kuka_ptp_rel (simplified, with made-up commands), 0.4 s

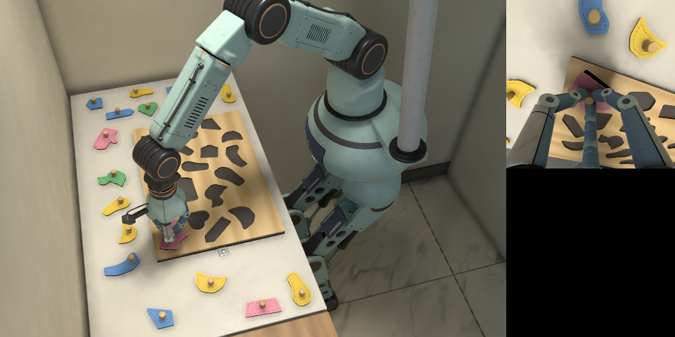R joints -24 41 87 -5 45 128, 496 236 44, -1 0 -100, -18 -98 0, 8, tips 0 -14 146, 9 6 146, -9 6 146. Torso joints 268. Base. Camera 516 1021 1103, -18 -65 -74, -96 27 0

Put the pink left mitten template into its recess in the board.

PTP_REL {A1 0.49, A2 1.01, A3 0.24, A4 -0.02, A5 -1.28, A6 -0.40}
GRIP(0.0)
